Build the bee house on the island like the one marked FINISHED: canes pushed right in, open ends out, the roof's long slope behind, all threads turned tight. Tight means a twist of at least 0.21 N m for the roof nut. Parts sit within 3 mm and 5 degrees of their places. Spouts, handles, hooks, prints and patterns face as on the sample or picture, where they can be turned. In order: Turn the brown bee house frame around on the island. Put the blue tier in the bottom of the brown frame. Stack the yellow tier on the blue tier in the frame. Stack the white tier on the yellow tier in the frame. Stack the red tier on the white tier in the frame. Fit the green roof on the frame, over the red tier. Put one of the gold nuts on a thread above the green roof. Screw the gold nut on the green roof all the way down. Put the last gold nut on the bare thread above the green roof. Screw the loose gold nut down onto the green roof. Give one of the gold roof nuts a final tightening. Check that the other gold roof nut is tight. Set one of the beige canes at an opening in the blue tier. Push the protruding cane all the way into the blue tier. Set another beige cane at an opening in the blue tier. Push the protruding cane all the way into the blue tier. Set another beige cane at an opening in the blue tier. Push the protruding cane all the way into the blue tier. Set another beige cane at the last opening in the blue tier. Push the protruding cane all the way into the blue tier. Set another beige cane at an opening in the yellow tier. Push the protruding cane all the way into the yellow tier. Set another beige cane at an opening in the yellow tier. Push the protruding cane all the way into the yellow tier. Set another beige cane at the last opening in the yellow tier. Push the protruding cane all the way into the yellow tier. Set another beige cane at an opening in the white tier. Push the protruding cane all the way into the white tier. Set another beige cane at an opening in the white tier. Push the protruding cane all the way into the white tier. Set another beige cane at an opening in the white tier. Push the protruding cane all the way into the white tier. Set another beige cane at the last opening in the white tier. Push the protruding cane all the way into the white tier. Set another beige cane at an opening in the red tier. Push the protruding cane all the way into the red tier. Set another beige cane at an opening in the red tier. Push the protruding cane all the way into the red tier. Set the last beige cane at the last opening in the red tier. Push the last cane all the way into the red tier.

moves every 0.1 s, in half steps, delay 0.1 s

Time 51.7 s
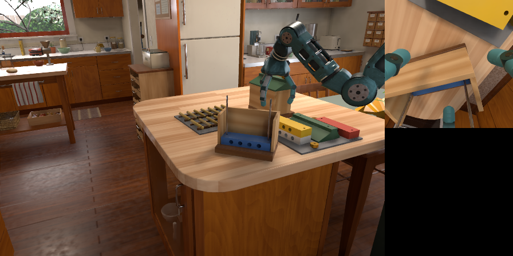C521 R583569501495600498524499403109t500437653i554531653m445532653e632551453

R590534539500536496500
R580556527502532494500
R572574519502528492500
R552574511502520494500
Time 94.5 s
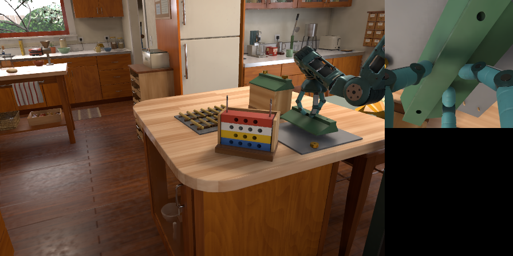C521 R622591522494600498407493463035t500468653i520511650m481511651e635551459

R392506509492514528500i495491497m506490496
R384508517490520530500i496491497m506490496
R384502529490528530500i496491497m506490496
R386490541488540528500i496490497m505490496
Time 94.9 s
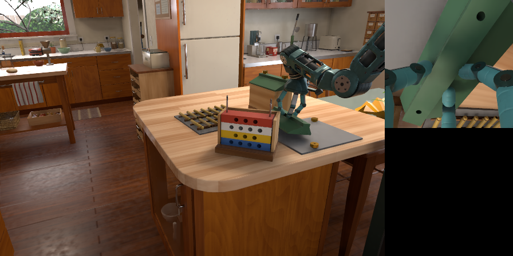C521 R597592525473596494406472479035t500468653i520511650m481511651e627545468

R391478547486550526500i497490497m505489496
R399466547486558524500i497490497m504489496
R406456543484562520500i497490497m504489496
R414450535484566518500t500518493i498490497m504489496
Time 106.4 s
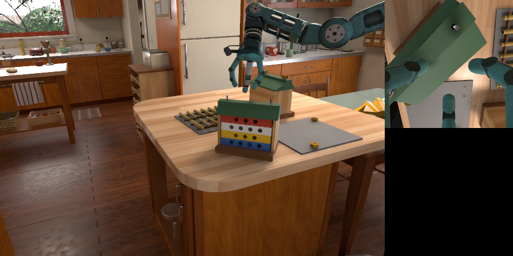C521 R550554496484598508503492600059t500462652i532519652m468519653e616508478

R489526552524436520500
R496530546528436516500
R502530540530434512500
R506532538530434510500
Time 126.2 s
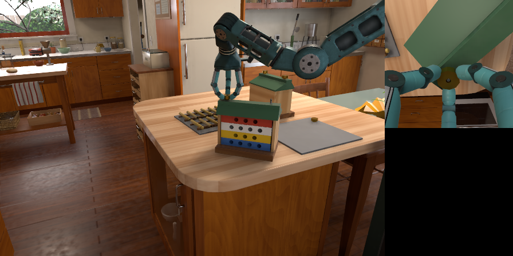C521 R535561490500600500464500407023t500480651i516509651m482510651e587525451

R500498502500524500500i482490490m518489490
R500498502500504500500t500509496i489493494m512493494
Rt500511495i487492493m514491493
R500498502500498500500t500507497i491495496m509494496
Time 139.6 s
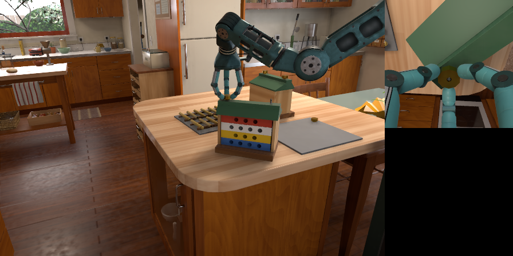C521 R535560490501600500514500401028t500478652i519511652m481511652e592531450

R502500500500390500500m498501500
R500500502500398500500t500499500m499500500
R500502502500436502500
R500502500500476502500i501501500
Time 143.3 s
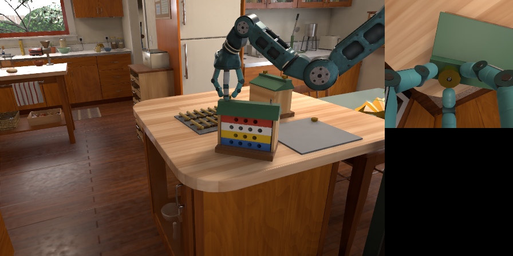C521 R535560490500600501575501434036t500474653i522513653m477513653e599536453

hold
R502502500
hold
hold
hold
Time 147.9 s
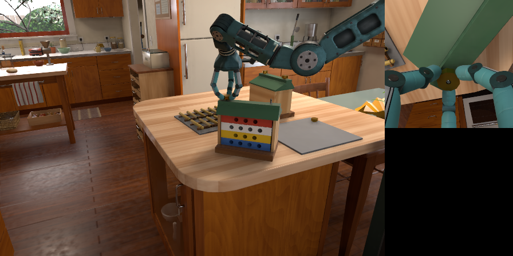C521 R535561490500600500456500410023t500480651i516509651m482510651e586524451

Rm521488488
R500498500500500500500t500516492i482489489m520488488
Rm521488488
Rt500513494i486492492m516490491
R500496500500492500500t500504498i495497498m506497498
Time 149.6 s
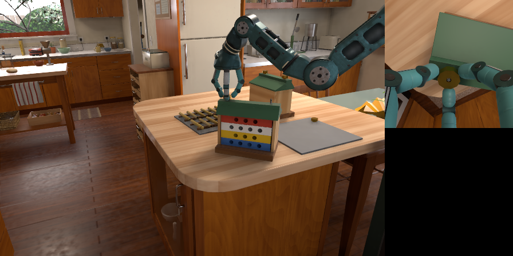C521 R535561490500600500575500434031t500476652i520512651m480512652e599536453

R502502500500504500500t500504501i498499501m502499501
R500502500500508500500m503498501
R500500500500510500500t500503499i496498499m504498499
R500500500500516500500t500508496i490494495m511494495
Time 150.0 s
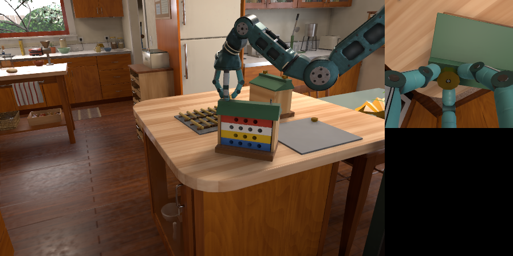C521 R535561490500600500572500430027t500479653i519511652m481511653e598536452

R500500500500552500500t500505497i494496497m507496496
R500500500500590500500t500506497m507496496
R500500500500608500500t500507497i493496497m509495496
R500498500500610500500t500511495i489493494m513492493
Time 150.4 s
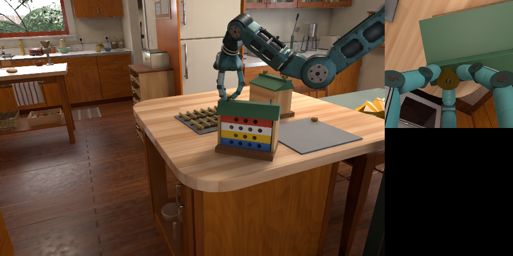C521 R535561490500600500523500403025t500479652i517510651m482511652e593533450

R500498500502610500500t500514494i485491492m517490491
R500498500502604500500t500515493i483490491m519489490
R500498500502566500500t500515493m519489489
R502498502m518489490
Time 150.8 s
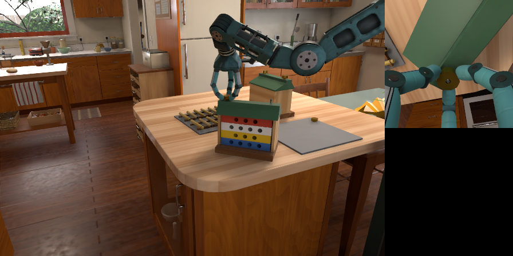C521 R535561490500600501455501410023t500480652i516509651m483510651e586524451

Rt500512494i487492493m514491492
Rt500510496i489494495m512492494
Rt500508497i491495496m510494495
R502496502500492500500t500503499i497498499m504498499
R502496502500478500500t500499500i500500499m500500499
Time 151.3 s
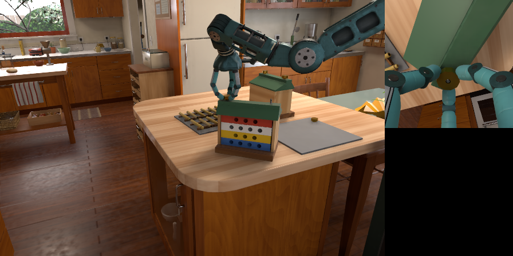C521 R535561490500600501455501411024t500479652i517510651m482510652e586524451

R500498500500442500500i501500500m499500500
R502498500498408500500t500498499i501501499m499501499
R502498500498392500500t500498500i501501500m498501500
R500500500500388500500t500498500m498501500
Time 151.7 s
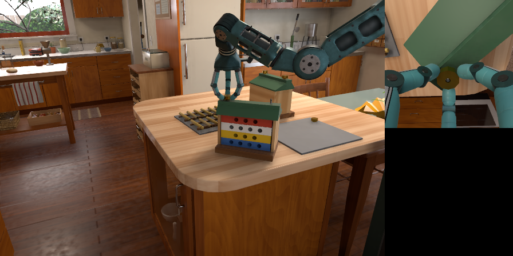C521 R535561490501600500503500400028t500477652i518511651m481511652e592531450

R500502500500388500500
R500500502500396500500t500499500i502501500m499501500
R500500502500436502500t500499500i502501500
R502500500500478502500m499501500
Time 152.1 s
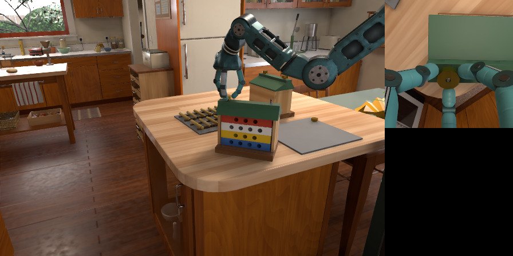C521 R535561491501600501572500431032t500475652i520512652m479512652e598536453

Rt500499500i502501500
R500500500i502501501m499501501
Rt500502501i499500501m501499501
R500500500500504500500t500504501i497498501m503498501
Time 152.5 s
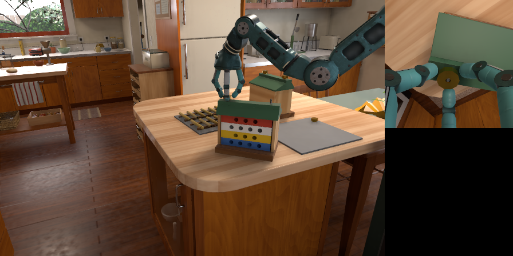C521 R535561490500600500575500434035t500474652i522513652m478513652e599537453

R500502500500508500500t500505500m504497500
R500502500500510500500t500503499i497498499m504498499
R500500498500516500500t500510496i489494495m512493495
R502500498500552500500m511493494
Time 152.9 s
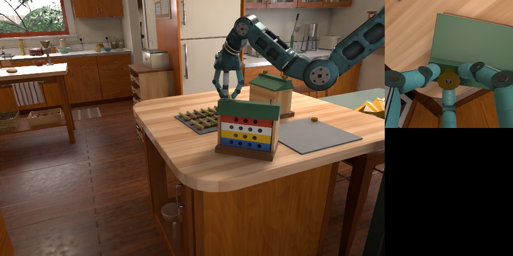C521 R535561491500600500571500429027t500478653i519511652m481511653e598536452

R502500498500590500500t500508497m509495495
R500500498500608500500m509495495
R500500498500610500500t500508496i491495496m510494495
R500498498500610500500t500510496i490494495m512493494
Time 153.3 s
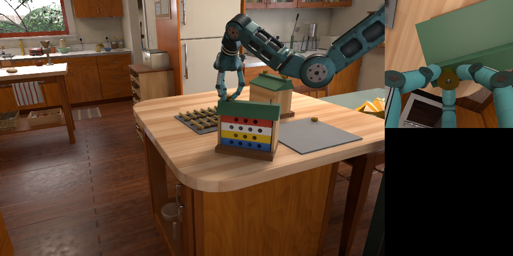C521 R535561490500600500513500401024t500479652i517510652m482510652e591531450

R500498500500604498500t500510495i489493494
R500498500502564498500t500511495i487493493m514492493
R500498500502524500500
Rt500511495i487492493m515491492
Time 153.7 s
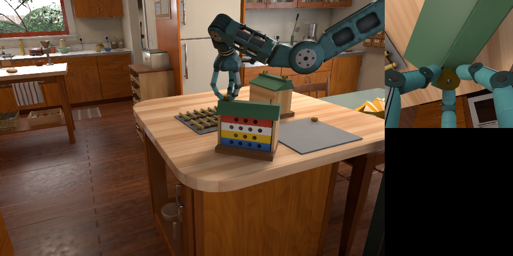C521 R535561490501600501455501411024t500480652i517510651m482510652e586523451

Rt500508497i491495496m510494495
hold
hold
hold
R498496500
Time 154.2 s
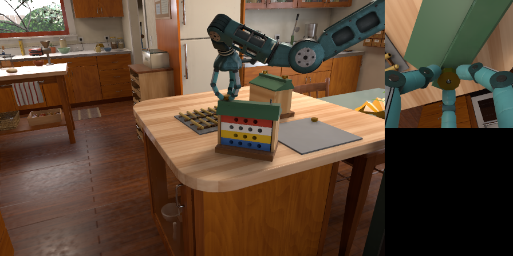C521 R535561490500600501454501411024t500480652i517510652m482510652e586523451

hold
hold
R500496500500492500500t500506498i493496497m507495497
R500496500500478500500t500502499i498499499m503498499
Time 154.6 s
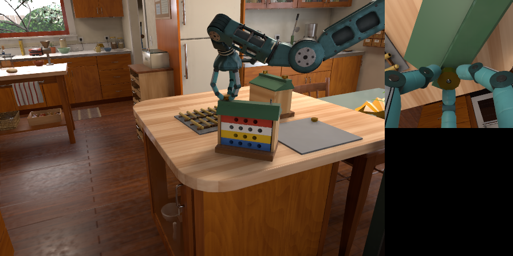C521 R535561490500600500456501410024t500480652i517510652m482510652e586523451

R498496500500442500500t500499500i501500500m499500500
R500496500500408500500t500499500
R502498500500392500500t500499500i501501500m498501500
R502502500500390500500t500498500i501501500m497501500
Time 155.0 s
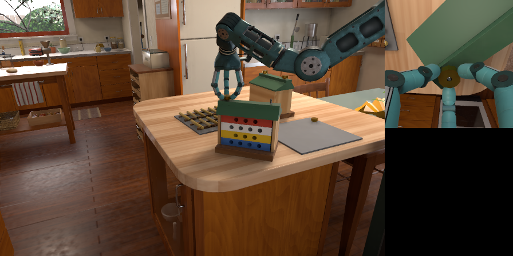C521 R535560490500600500514500401028t500478652i519511652m481511652e592531450

R502502500500390500500t500497500i502501500m497502500
R502500500500398500500i502501499
R500500502500436500500m499501500
Rt500499500i501501500
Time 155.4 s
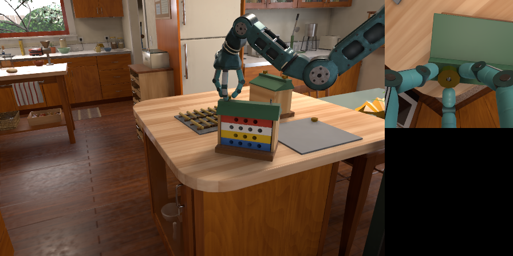C521 R535560491500600501574501432033t500475653i521512652m478513652e598536452

Rt500499500m499500500
R502500498500500500500i501501501
Rt500499500
hold
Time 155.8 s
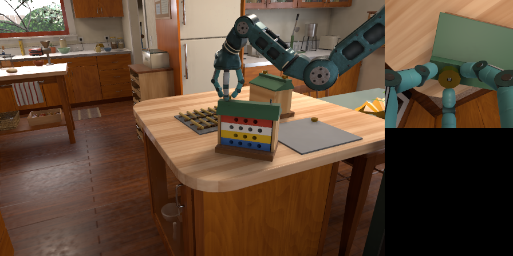C521 R535560490500600501575501434035t500474653i523513652m478513652e599537452

hold
hold
R500502500
hold
hold
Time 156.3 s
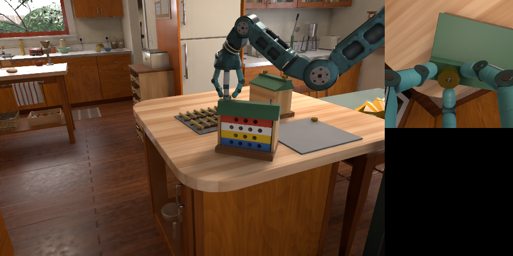C521 R535561490500600501575500434036t500474653i523513652m478513652e599537452

hold
R500502500500504500500t500505500i496497500m504498500
R500502500500508500500
R500502498500508500500t500505500m504498500
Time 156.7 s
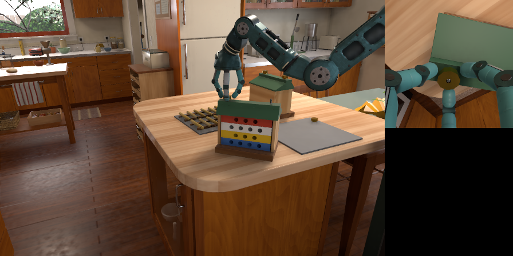C521 R535561491500600501573500431030t500477653i520512653m480512652e599537452

R500500498500516500500t500503499i496498499m503498499
R500500500500552500500t500508496i490494495m510494495
R500500500500590500500i491495495
R500500500500606500500t500508496i491495495m510494495
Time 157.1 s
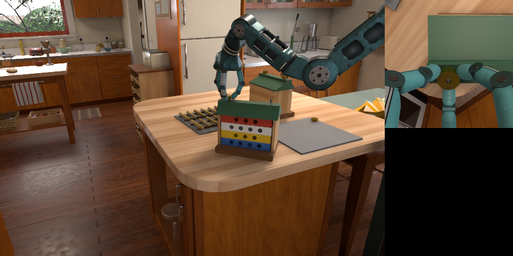C521 R535561490500600500542500409025t500479652i517510652m482510652e596535450

R500498500500610500500t500510496i488493494m512493494
R500498500500612500500t500513494i484491491m516490491
R502498500502604500500t500516492i480488488m520488488
R502496500502564500500t500517492
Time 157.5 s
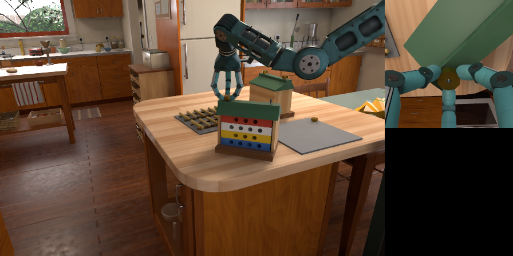C521 R535561490500600500464500407023t500480651i517510651m483510651e587525451

R502496500500522500500t500516492
R502496500500504500500t500514494i483490490m517490491
Rt500510496i487492493m513492494
Rt500511495i486491492m514492493
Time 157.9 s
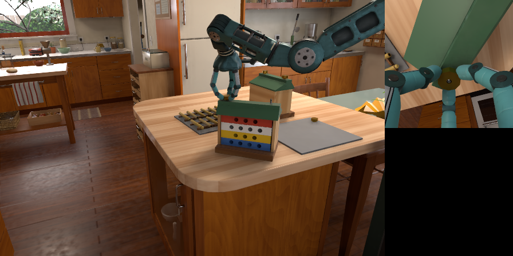C521 R535561490500600501454501411023t500480652i517510651m483510651e585523451

R502496500500498500500t500509496i488493494m511493494
R502496500500492500500t500503498i496497498m504498498
R502496500500478500500t500499500i501500500m500500499
R502496500500442500500t500499500m499500500
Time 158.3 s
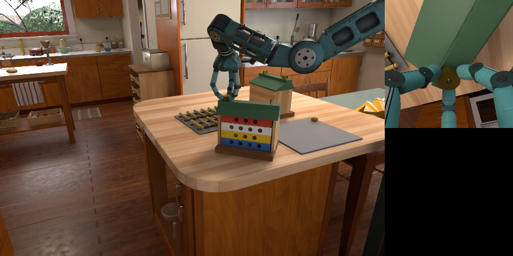C521 R535561490500600500461501408026t500479652i518510652m482511652e586524451

R502498498498408500500t500498500i501501500m499501500
R502500500500392500500t500498500i501501500m498501500
R502500500500390500500t500498500
R500500500500390500500
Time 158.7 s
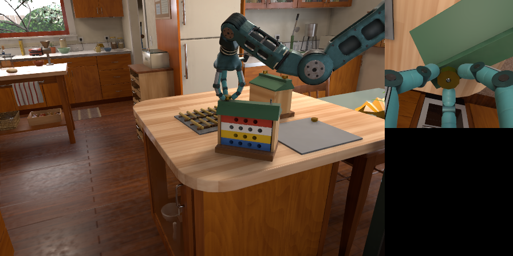C521 R535561490501600500534500406030t500476652i520511652m480512652e594534450

R500500500500396500500
R500500502500436500500t500499500i501501500
R500500502500478500500i502501500m499501500
Rt500498500
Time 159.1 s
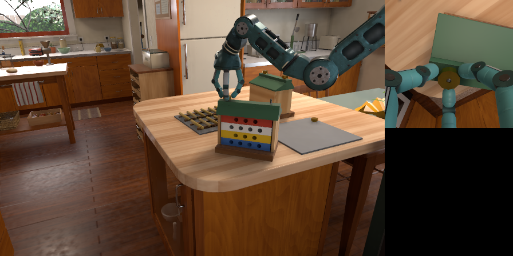C521 R535561491501600501575500434032t500475652i521512652m479512652e598536453

Rm498501501
Rt500502501i499499501m501499501
R502502498500504500500t500504501i497498501m503498501
R502502500500508500500
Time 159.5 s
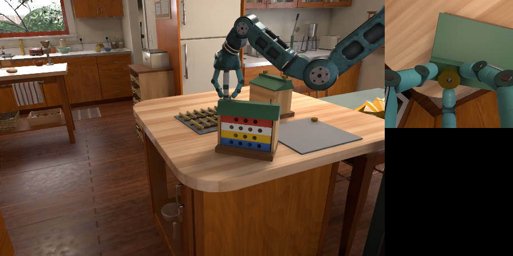C521 R535561490501600501574500433032t500476653i521512653m479512653e599537452

R500502500500510500500t500503499i496498499m504498499
R500500500500516500500t500510496i487493494m513493494
R500500498500550500500t500508496i490494495m510494495
R500500498500588500500t500506497i492496496m508495496
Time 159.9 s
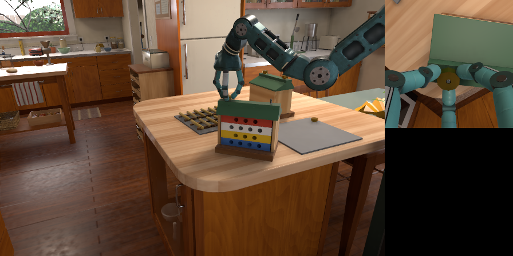C521 R535561490501600500559500419024t500480652i517510652m482510652e597536451

R500498500500608500500t500507497i492495496m509495496
R498498500500612500500t500509497i489494495m512493495
R498498500502612500500t500511496i486492493m515491493
R500498500502602500500t500513494i484491491m517490491
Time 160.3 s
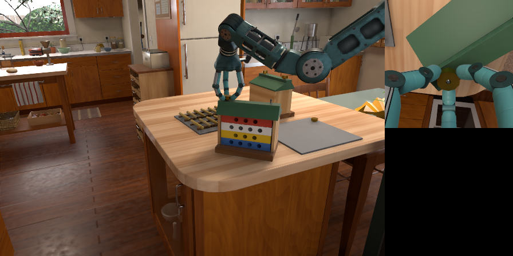C521 R535561490500600500482500402024t500480652i517510652m482510652e589528451

R500498500502564500500t500512495i485491492m516491492
R500498502500524500500t500510496i487493494m514492493
R500498502500504500500t500509496i488493494m512493493
Rt500508497i489494495m511493494
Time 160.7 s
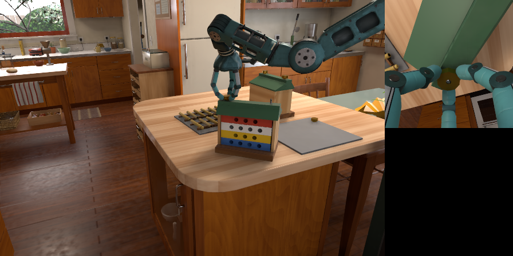C521 R535561490500600500454500411024t500480652i517510652m482510652e586523451

R500498500500498500500t500506497i492496496m508495496
R500498500500492500500t500502499i497498499m503498499
R500496502500478500500t500499500i501500500m500500501
R500496500500442500500t500499500i501501500m499501500
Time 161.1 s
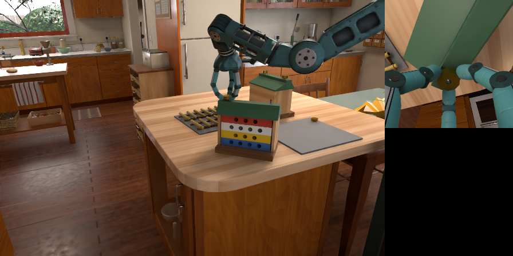C521 R535561490500600500461501408026t500479652i518511652m481511653e586524451

R500498500498408500500t500498500i501501500m499501500
R500502498498392500500t500498499i502501499m498501499
R502502500500390500500t500497500i503502500m497502500
R502500500500390500500
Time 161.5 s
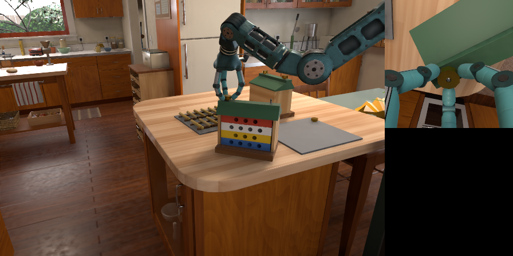C521 R535561490501600500534500406031t500477652i520512652m479512652e594534450

R500500500500398500500m498501500
R500500502502436502500t500499500
R500500502500476502500t500499500i501501500
Rt500499500
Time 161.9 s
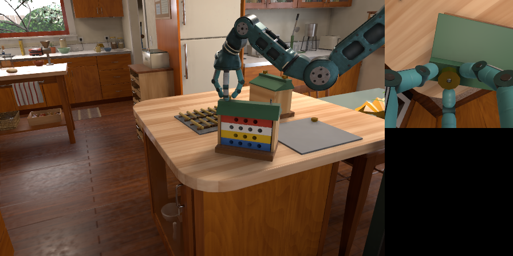C521 R535561491500600501575501434035t500475652i522513652m478513652e599537452

hold
Rt500502500i498499500m502499500
R502502500500504500500t500504500i496498500m504498500
R502502500500508500500t500504500
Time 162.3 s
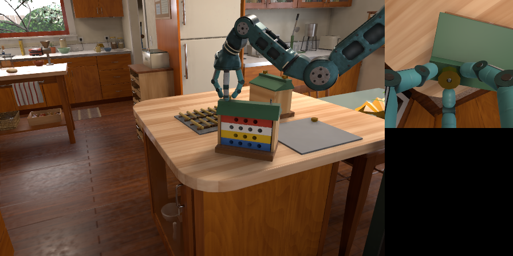C521 R535561491500600500574500433032t500476652i521512652m479512652e599537453

R500502500500510500500t500502500i499499500m501499500
R500500500500516500500t500505498i493496497m508495497
R500500498500552498500t500511495i485491492m516491492
R500500498500590498500t500508496i489494495m512493494
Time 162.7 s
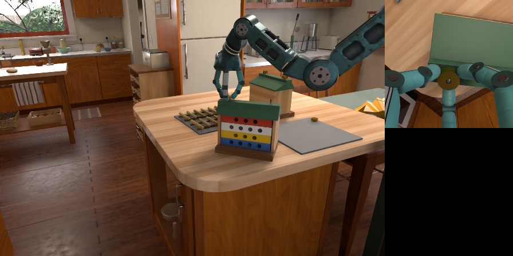C521 R535561490500600500559500419025t500479652i517510651m482511652e597536451

R500500500500608500500t500510496i489494495m512493494
R500498500502610500500t500511495i487493493m514492492
R500498500502610500500t500513494i485491491m517490490
R500498500502604500500t500515493i482490490m519489489
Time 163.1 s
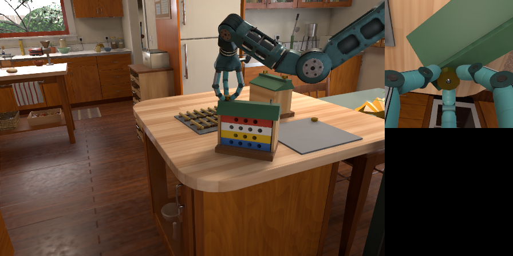C521 R535561490500600500482500402024t500480651i517510651m482510652e589528450

R502498502502564500500t500517492i480488488m521487487
R502496500500522500500t500518491i478487487m523486486
R502496500500504500500t500515493i481489489m520488488
Rt500513494i484490491m517490490
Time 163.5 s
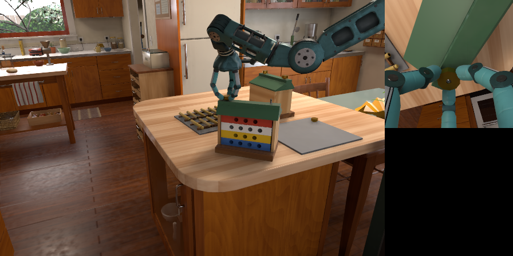C521 R535561490501600500454501411023t500480651i517510651m483510651e586523451

Rt500511495i486492493m515491492
R502498500500498500500t500509496i489493494m512493494
R502496500500492500500t500503499i496498498m504497498
R502496500500478500500t500499500i501500500m499500500
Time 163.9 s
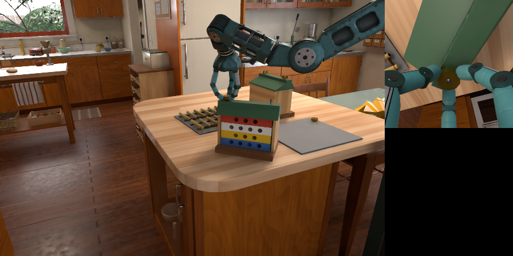C521 R535561490501600500456501410024t500480651i517510651m482510652e586523451

R500496500500442500500t500499500
R502498500498408500500t500498500i501501500m499501500
R502500500498392500500t500498500i501501500m498501500
R502500500500390500500
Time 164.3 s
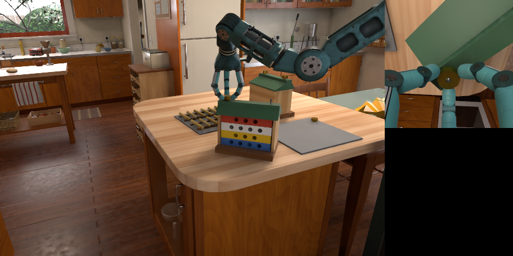C521 R535561490501600500514500401029t500477652i519511652m481511652e592531450

R500500500500390500500t500499499
R500500500500398500500t500500499
R500500502500436502500t500499500i501501500m499501500
R500500502500476502500
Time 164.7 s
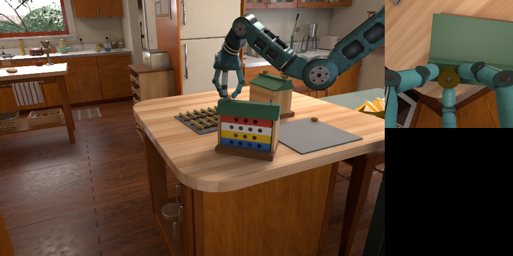C521 R535561491500600501574500432031t500476651i520512652m479512652e598536452

Ri502501500
Rt500499501
Rt500501501i499499501m502499501
R502502498500504500500t500503501i497498501m503498501
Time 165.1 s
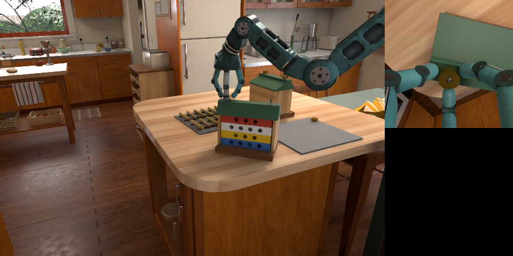C521 R535561491500600501575500434033t500475652i521512652m478512652e599537453

R502502500500508500500t500504500m504498500
R500502500500510500500t500503499i497498499m504498498
R500500500500516500500t500510496i488493494m513493494
R500500498500552500500
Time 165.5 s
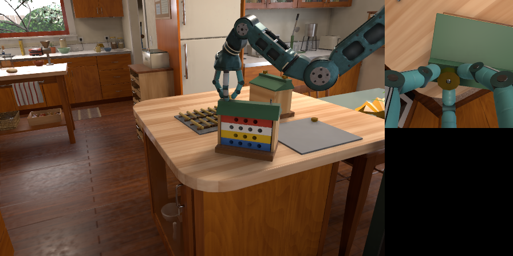C521 R535561491500600501569500428026t500479652i518510652m482511652e598537452

R500500498500590500500t500510496i488493494m513492494
R500498500500608500500t500511496i487493494m514492493
R500498500500610500500t500512495i486492493m516491492
R498498500500610500500i485491492m517490491
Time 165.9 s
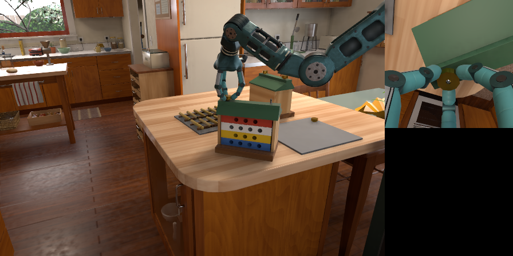C521 R535561490500600500502500400024t500480652i517510652m482510652e591531450

R498498500502604500500
R500498500502566500500t500511495i486492493m515491492
Rt500510496i487493494m514492493
Ri488493494
